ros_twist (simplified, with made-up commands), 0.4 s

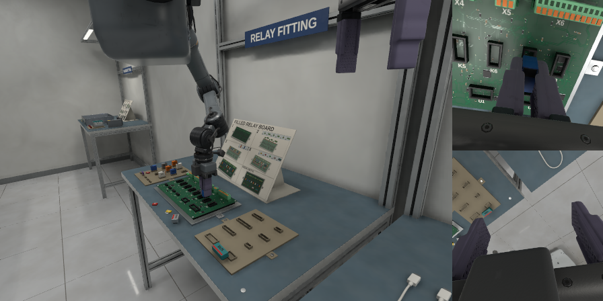R 329 -360 462, 0 0 -100, 0 -100 0, 94. L 108 145 53, 0 0 -100, 47 -88 0, 14. Base. Camera 94 -671 443, 11 95 -28, 99 -13 -4

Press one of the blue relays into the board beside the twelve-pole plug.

right_twist: {linear: {x: 0.000, y: 0.000, z: 0.000}, angular: {x: 0.00, y: 0.00, z: 0.00}}
right_gripper: {position: 0.094}
left_twist: {linear: {x: -0.001, y: 0.001, z: -0.030}, angular: {x: -0.02, y: 0.01, z: 0.00}}
left_gripper: {position: 0.000}
cmd_vel: {linear: {x: 0.000, y: 0.000}, angular: {z: 0.000}}
